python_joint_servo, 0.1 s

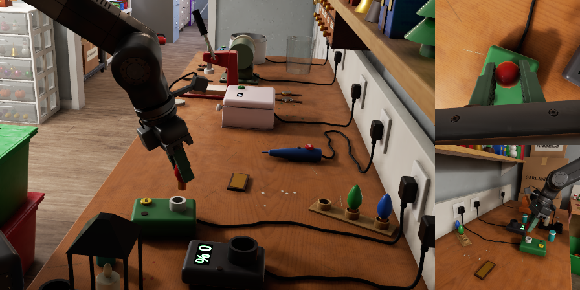R joints 29 20 102 11 37 -26, 434 -254 117, 37 -7 -93, -19 -98 0, 26. Torso joints 451. Camera -56 -940 512, 59 71 -38, 78 -63 4
arm.servo_j([0.513, 0.354, 1.789, 0.198, 0.643, -0.454])
arm.gripper.move(0.026)
torso.move(0.451)

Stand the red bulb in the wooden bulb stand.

arm.servo_j([0.493, 0.413, 1.702, 0.155, 0.662, -0.358])
arm.gripper.move(0.000)
